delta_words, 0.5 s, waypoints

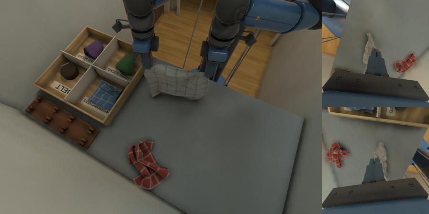R -74 491 368, -3 99 -16, 18 16 97, 2. L 149 490 328, -3 99 -16, -17 -16 -97, 2. Base. Camera 731, -4 93 37, 100 4 0

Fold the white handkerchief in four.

R left 6 down 23 near 32 tipaway 3 close 2 L left 6 down 23 near 32 tipaway 3 close 2 B500500500
